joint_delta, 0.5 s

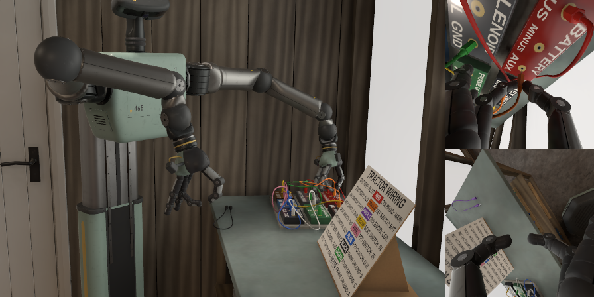R joints 106 39 -108 127 -70 -16 -22, 501 -130 236, 37 9 -93, -88 -28 -38, 22, tips 0 -21 129, 23 103 129, 0 19 130, -23 102 129. L joints 80 91 -111 66 -48 28 -37, 386 707 90, 30 -19 -94, 36 93 -7, 4, tips 0 12 144, 23 -79 145, 0 -9 146, -23 -79 144. Torso joints 857. Base. Camera 1336 -970 606, -67 72 -19, 73 68 1

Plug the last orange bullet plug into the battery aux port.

R500500500500500500500501t500500500i500500500m500500500r500500501 L482489489491531510514496t500473485m500539472r500500500 B500500500
